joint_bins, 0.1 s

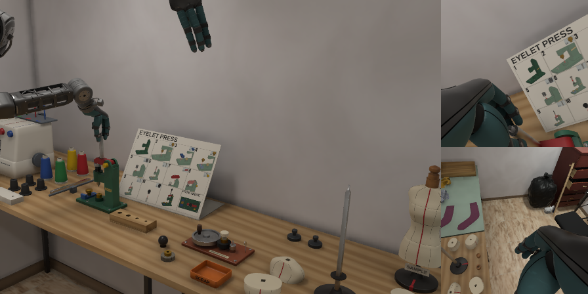R joints 122 11 -98 78 -85 97 -34, 578 12 726, 25 40 -88, 28 -90 -33, 96, tips 15 -12 123, 21 106 124, 4 106 125, -13 107 122. L joints -31 25 50 102 19 -66 36, 235 720 283, 0 -1 -100, -36 -93 1, 20, tips 16 -30 125, 24 -64 125, 7 -64 126, -10 -40 66. Torso joints 614. Base. Camera 543 -1082 784, 8 96 -28, 100 -8 3

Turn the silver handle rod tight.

128 128 128 128 128 128 128 255 128 128 128 128 128 128 128 128 128 128 128 128 147 125 123 122 99 102 161 52 128 128 128 128 128 128 128 128 128 128 128 128 128 128 128 128
